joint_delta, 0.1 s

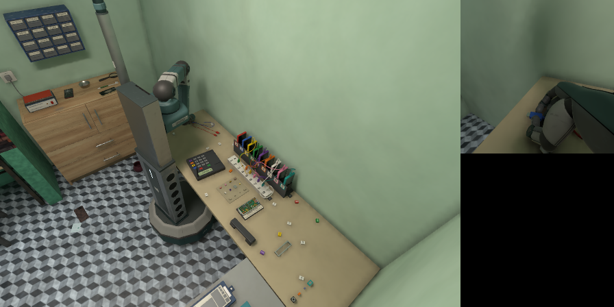R joints -35 91 113 -76 54, 373 267 -3, 6 64 -77, 100 -8 0, 1, tips 18 35 105, 19 59 106, 6 43 71. Torso joints 806. Base. Camera -541 -1028 1249, 51 46 -73, 68 -73 1

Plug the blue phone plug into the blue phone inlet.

R500509495483523499t500504498i500495499m500500497 B500500500
